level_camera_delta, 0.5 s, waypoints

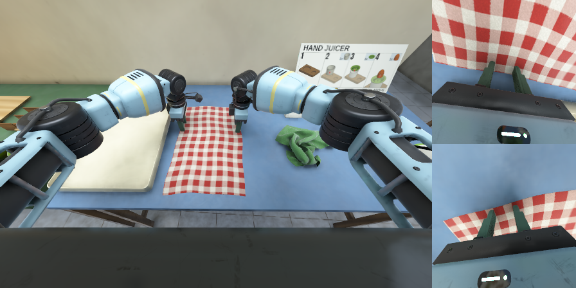R 98 480 449, 1 100 0, -4 0 -100, 38. L -150 480 458, -1 100 0, -1 0 -100, 39. Base. Head 0 54. Camera 493, 0 81 59, 100 0 0

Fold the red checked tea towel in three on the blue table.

R497504500500500500473 L503504501499500499471 B500500500 E499500
